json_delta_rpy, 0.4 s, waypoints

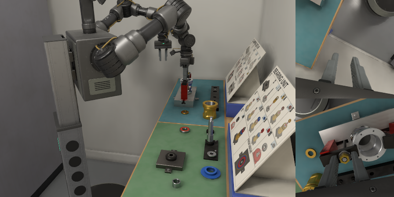R 560 -20 160, -1 1 -100, 66 75 0, 27. L 566 281 202, 0 0 -100, -92 38 0, 26. Base. Camera -177 -1248 608, 35 86 -37, 92 -39 -4

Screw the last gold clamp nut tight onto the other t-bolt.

{"right": {"position": {"x": 0.1, "y": -0.1, "z": -0.6}, "grip": 0.00}, "left": {"position": {"x": 0.0, "y": 0.0, "z": -0.1}}}
